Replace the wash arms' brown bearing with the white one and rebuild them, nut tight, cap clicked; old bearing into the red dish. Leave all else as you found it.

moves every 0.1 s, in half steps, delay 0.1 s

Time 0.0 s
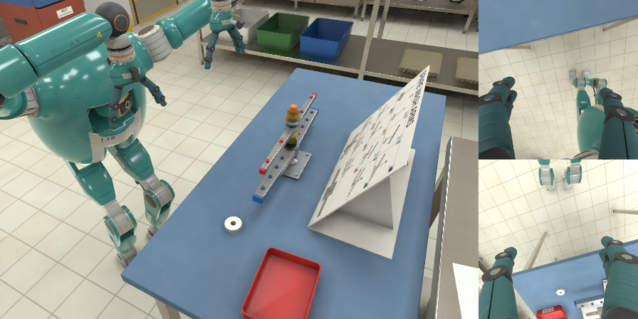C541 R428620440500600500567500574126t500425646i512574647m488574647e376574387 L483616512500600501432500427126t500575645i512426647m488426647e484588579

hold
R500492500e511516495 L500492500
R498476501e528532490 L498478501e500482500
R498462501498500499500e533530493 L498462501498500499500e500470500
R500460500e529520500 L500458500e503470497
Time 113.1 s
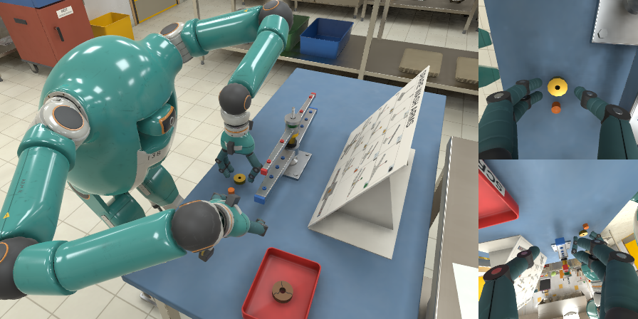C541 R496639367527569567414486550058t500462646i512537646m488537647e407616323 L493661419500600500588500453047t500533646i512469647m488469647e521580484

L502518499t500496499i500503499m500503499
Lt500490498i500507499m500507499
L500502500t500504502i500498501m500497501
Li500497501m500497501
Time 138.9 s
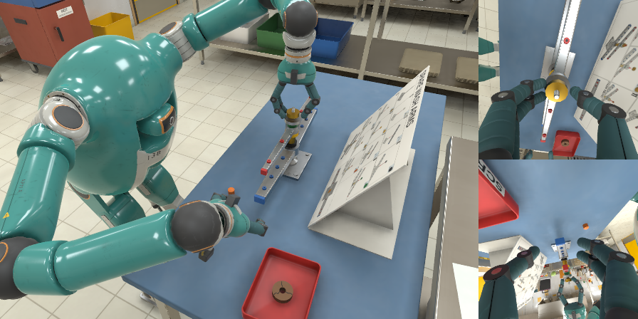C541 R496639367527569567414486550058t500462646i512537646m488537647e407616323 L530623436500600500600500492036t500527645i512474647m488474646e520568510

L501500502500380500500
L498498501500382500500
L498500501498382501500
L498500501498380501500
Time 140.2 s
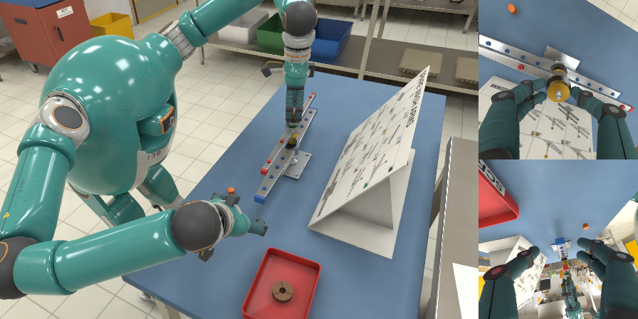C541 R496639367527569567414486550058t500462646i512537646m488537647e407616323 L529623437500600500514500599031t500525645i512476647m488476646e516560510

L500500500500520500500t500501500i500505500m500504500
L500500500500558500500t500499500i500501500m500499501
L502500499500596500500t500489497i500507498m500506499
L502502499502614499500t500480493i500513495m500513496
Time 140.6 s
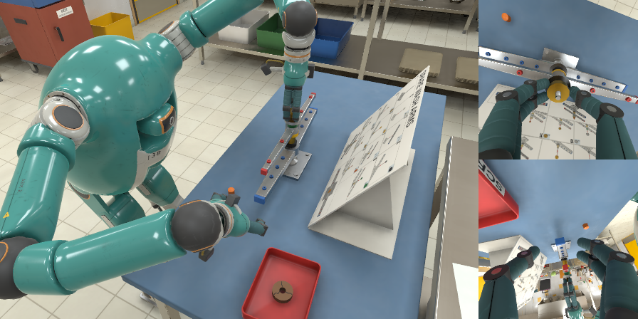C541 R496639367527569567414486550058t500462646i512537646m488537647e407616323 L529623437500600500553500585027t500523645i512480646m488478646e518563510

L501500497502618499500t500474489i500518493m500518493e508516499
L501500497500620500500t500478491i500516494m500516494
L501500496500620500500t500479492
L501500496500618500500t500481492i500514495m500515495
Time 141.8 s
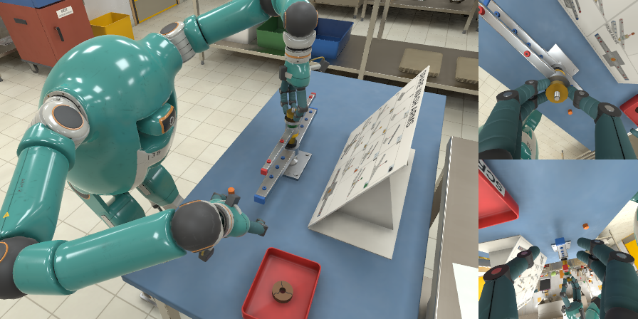C541 R496639367527569567414486550058t500462646i512537646m488537647e407615323 L530623437500600500494500400024t500521645i512481646m488479646e523574510

L498500501500620500500
L498500501500620500500e504514501
L500500500502618499500t500487496i500510497m500511497
L500500500502618499500
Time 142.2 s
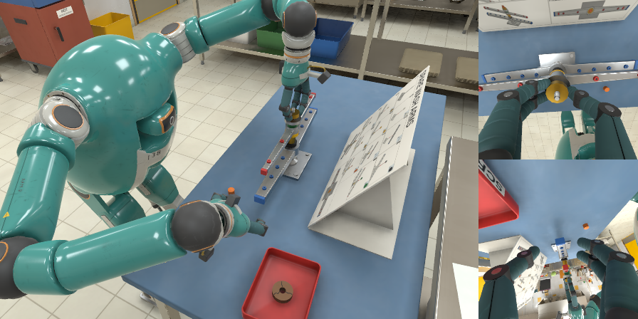C541 R496639367527569567414486550058t500462646i512537646m488537647e407616323 L529623437500600500426500433024t500521645i512481646m488479646e524578509

L500500500500620500500e503508497
L501500502500620500500t500488496i500509497m500510497
L501500502500620500500
L503502501502620499500t500489496i500508497m500509497
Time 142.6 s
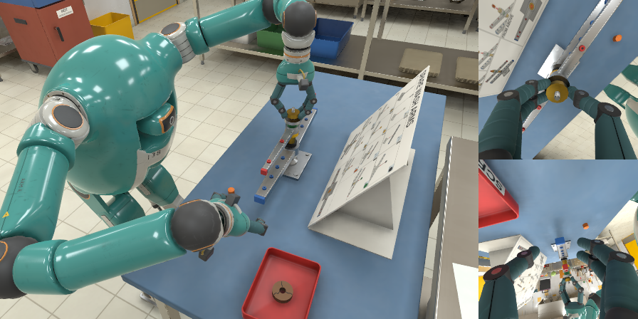C541 R496639367527569567414486550058t500462646i512537646m488537647e407616323 L529623437500600500404500526024t500521645i512481646m488479646e525581509

L502500499502618499500
L502500499502618499500i500507498m500508497e503510497
L502500499502612499500
L502500499500570500500t500488496
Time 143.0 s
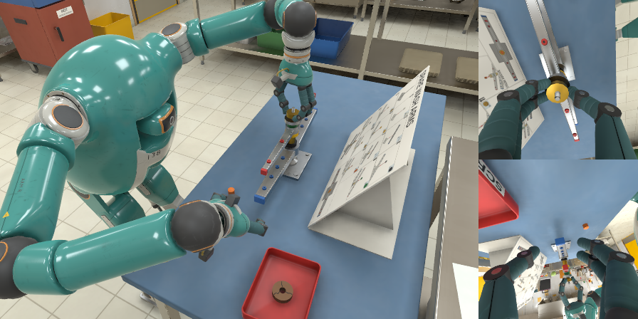C541 R496639367527569567414486550058t500462646i512537646m488537647e407616323 L529623437500600500457500590024t500521645i512481646m488479646e526583508

Li500508497m500509497
L502500499500504500500t500487495
hold
hold
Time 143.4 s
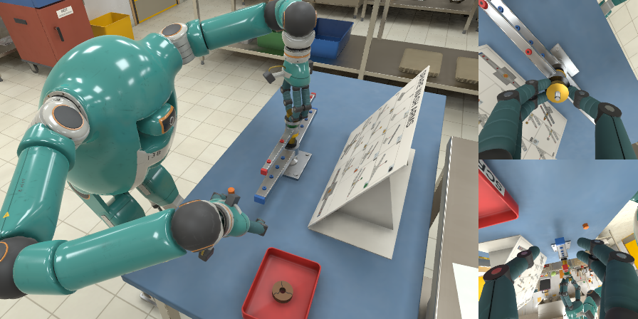C541 R496639367527569567414486550058t500462646i512537646m488537647e407616323 L529623437500600500468500595024t500521645i512481646m488479646e526584508

L502500499500498500500t500490497i500506498m500507498
L502500499500496500500t500497499i500502499m500502499
L502500499500492500500t500501500i500499500m500499500
L502500499500480500500t500502500i500498500m500498500
L500500500500442500500t500503500i500497500m500497500
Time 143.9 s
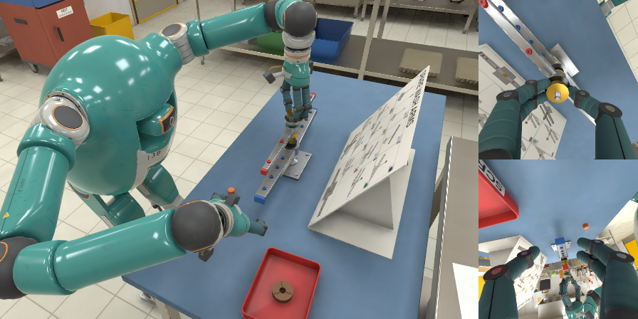C541 R496639367527569567414486550058t500462646i512537646m488537647e407616323 L530623437500600500461500592028t500523645i512480646m488478646e526584508

L499500498500404500500t500503500i500496500m500496500
L499500498498386501500t500503500m500497500e497484505
L497500499497382499500i500497500
L498500501499382498500
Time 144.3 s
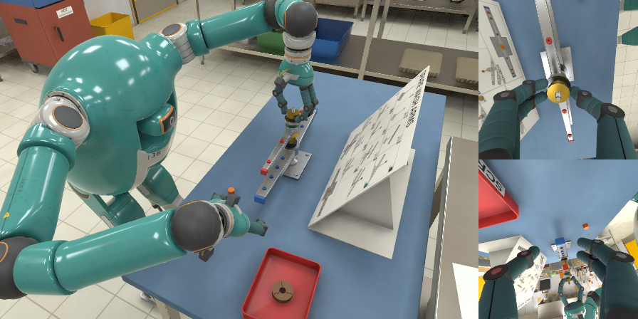C541 R496639367527569567414486550058t500462646i512537646m488537647e407615323 L530623437500600500412500548034t500527646i512476646m488475646e525581509

L500502500500384500500i500498500e495486504
L501500497498382501500
L499500498498382501500m500499500
L502496499498382501500
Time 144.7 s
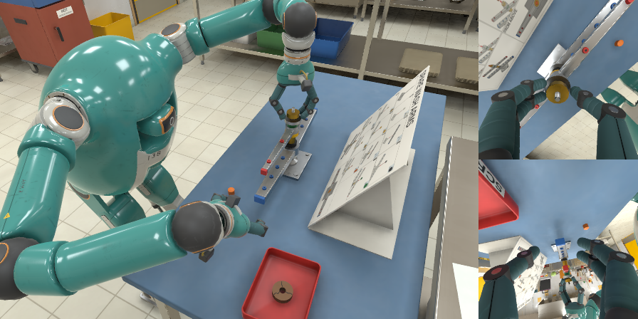C541 R496639367527569567414486550058t500462646i512537646m488537647e407616323 L529623437500600500407500464036t500527646i512474646m488474646e524578509

L502500499500382500500e494480500
L502500499500382500500
L499500498498384501500
L500502500498384501500
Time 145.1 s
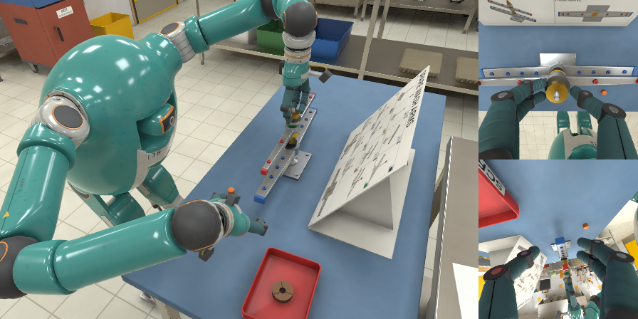C541 R496639367527569567414486550058t500462646i512537646m488537647e407616323 L530623436500600500478500402036t500527646i512474646m488473646e523575510

L502500499499382498500e492480501
L502500499500382500500
L501498502498382501500
L501498502498382501500
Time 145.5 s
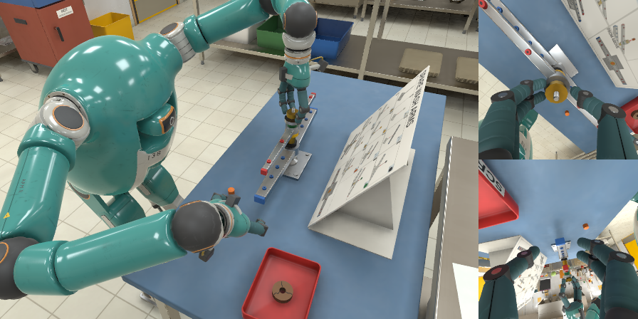C541 R496639367527569567414486550058t500462646i512537646m488537647e407616323 L530623436500600499561499421036t500527646i512474646m488473646e522571510

L501500502500382500500e492480501
L500500500500384500500
L500500500500392500500
L500502500500432500500
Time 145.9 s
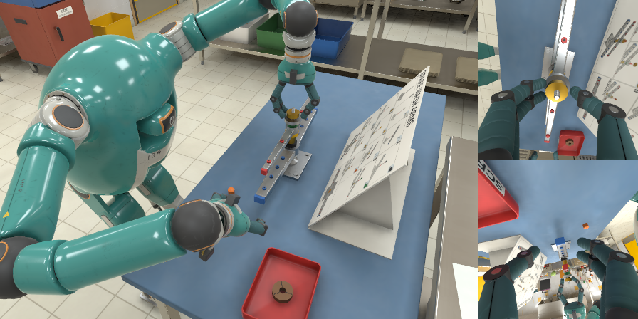C541 R496639367527569567414486550058t500462646i512537646m488537647e407616323 L530623437500600500599500484036t500527646i512474646m488473646e520568510

L500500500500474500500
L500500500
hold
Lt500496500i500503500m500504500
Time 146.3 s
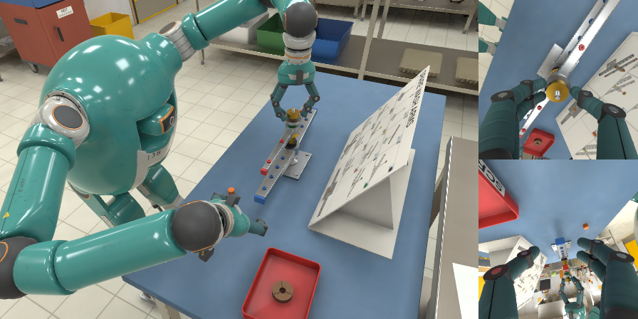C541 R496639367527569567414486550058t500462646i512537646m488537647e407616323 L530623437500600501600500505036t500527646i512474646m488473646e520568510

L500500500500504500500t500490500i500511500m500511500
L500500500500506500500t500492498i500505499m500505499
L500500500500510500500t500498500i500501500m500502500
L500500500500518500500t500493498i500505499m500504499
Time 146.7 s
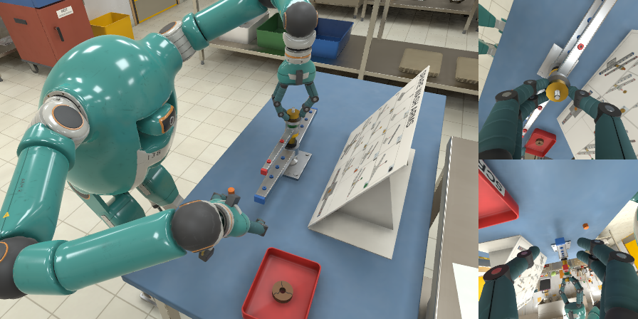C541 R496639367527569567414486550058t500462646i512537646m488537647e407616323 L530623437500600500600500499027t500522645i512477646m488479646e520568510

L500500500500550500500t500481493i500515496m500514496
L500500500500582500500t500471486i500524491m500522492e503506501
L500500500500598500500t500470484i500526489m500523490
L500500500500602500500i500526489
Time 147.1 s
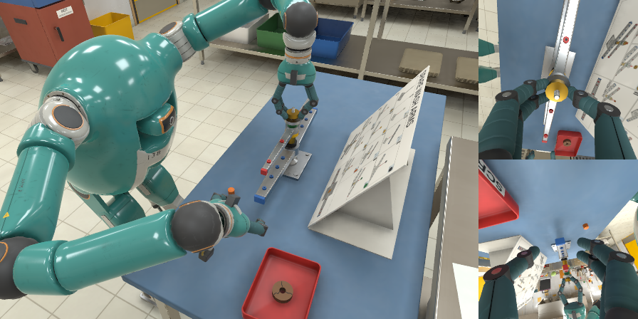C541 R496639367527569567414486550058t500462646i512537646m488537647e407616323 L530623436500600500582500443022t500519645i512479646m488482646e521570510

L501500502502602499500
L501498502502602499500t500471485m500522491
L501500502500602500500
L503500501500602500500e504512501
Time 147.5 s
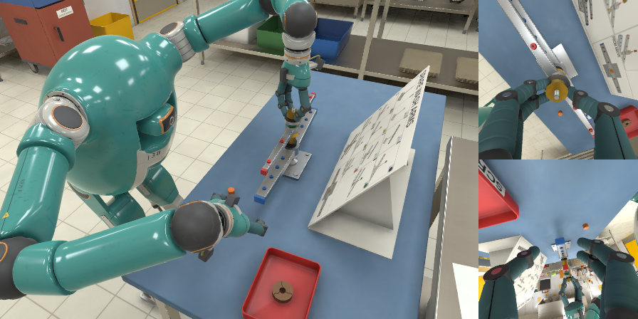C541 R496639367527569567414486550058t500462646i512537646m488537647e407616323 L529623436499600500520500402022t500519645i512479646m488482646e523573510

L503498501499600498500
L503498501499598498500
L504500501500582500500
L504500499500562500500
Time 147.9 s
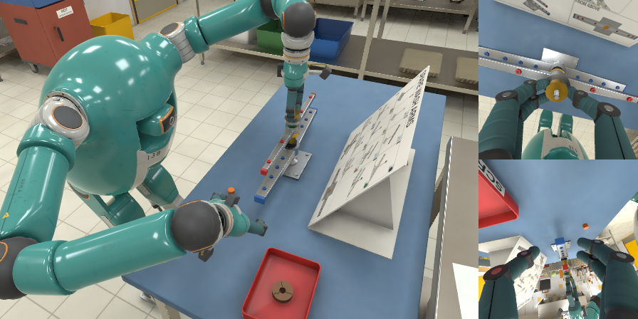C541 R496639367527569567414486550058t500462646i512537646m488537647e407616323 L529623437500600500456500410022t500519645i512479646m488482646e524576510

L504498499500552500500e500500500
L504498499500552500500
L504500499499552498500
L504500499499552498500
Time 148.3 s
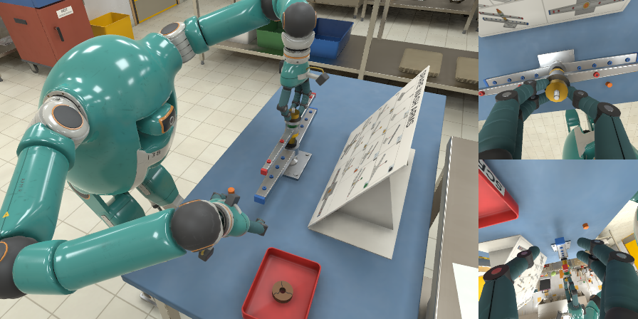C541 R496639367527569567414486550058t500462646i512537646m488537647e407616323 L529623437500600500428500430022t500519645i512479646m488482646e524577510

L504498499500552500500
L503498497500552500500
L503500497500552500500
L503500497500550500500
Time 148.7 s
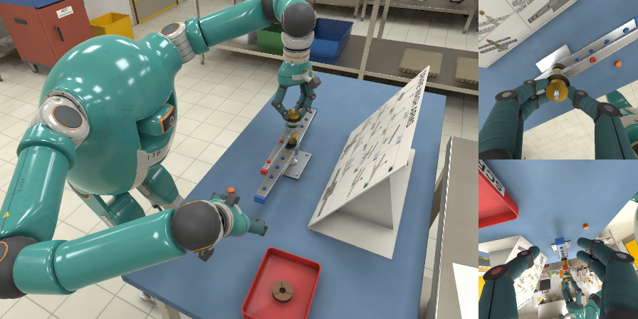C541 R496639367527569567414486550058t500462646i512537646m488537647e407616323 L529623437500600500407500462022t500519645i512479646m488482646e525579509

L503498497500538500500
L503498495498526501500
L503498495498520501500
L500500500500494500500
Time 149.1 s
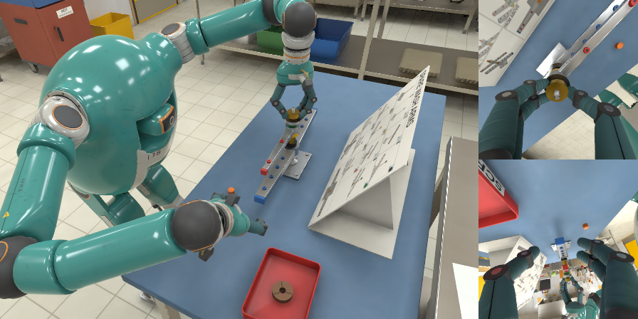C541 R496639367527569567414486550058t500462646i512537646m488537647e407616323 L529623437499600500401499483022t500519645i512478646m488483646e525580509

hold
L501500497
hold
hold
Lt500482492i500517494m500513495
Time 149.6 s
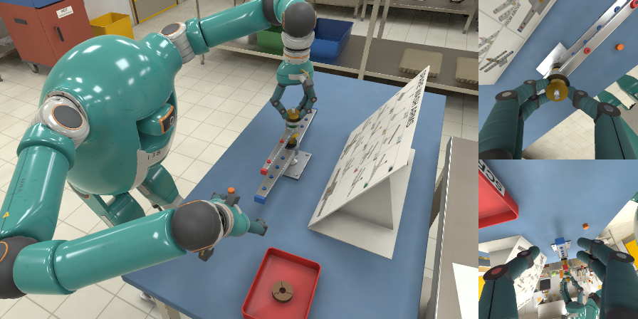C541 R496639367527569567414486550058t500462646i512537646m488537647e407616323 L529623437499600501403500478024t500521645i512478646m488481646e525580509

Lt500497499i500503499m500502499
Lt500501500i500499500m500499500
L499500498500498500500t500502500i500497500m500498500
Lt500503500i500497500m500497500
L499498498t500506500i500494500m500493500
L500488500t500507500i500494500m500491500
L500472500i500497500
